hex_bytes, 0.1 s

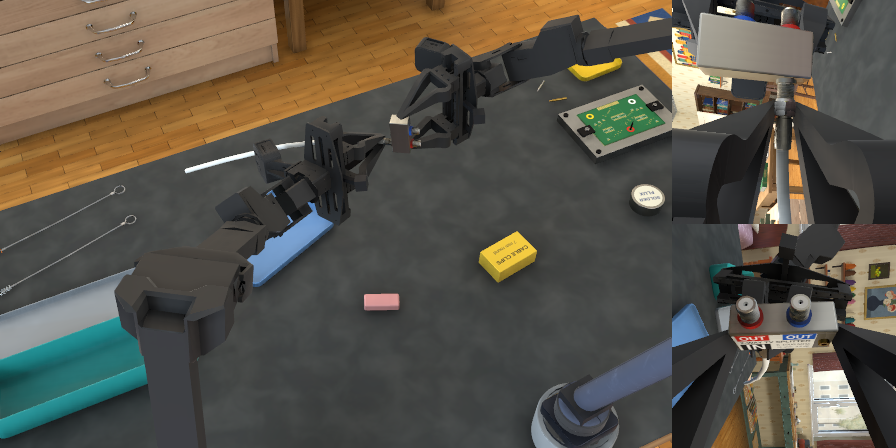R 64 801 820, -82 5 -57, -7 -100 0, 54. L 24 821 814, 67 12 73, 5 98 -21, 10. Camera 1007, -3 77 63, 100 4 0

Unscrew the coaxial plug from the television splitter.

7F38097FF9387FA7105527E57FB81F6E080D75DFE2
